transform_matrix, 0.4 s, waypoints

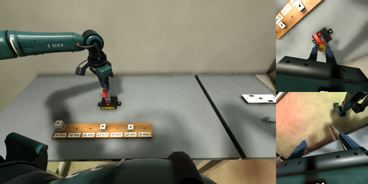R 133 -480 361, 0 0 -100, 0 100 0, 110. L 456 296 130, 1 -1 -100, 47 88 0, 24. Base. Head 18 44. Camera 107 25 499, 68 22 -70, 30 -95 0
right matrix: -1.000 0.000 0.000 0.133 0.000 1.000 0.000 -0.480 0.000 0.000 -1.000 0.361; gripper: 0.110
left matrix: -0.881 0.474 0.006 0.456 0.474 0.881 -0.007 0.296 -0.009 -0.003 -1.000 0.130; gripper: 0.024
base: 0.000 0.000 0.000
head: 0.307 0.775

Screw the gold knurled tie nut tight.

left matrix: -0.888 0.459 0.006 0.456 0.459 0.888 -0.007 0.296 -0.008 -0.003 -1.000 0.130; gripper: 0.039
head: 0.304 0.775
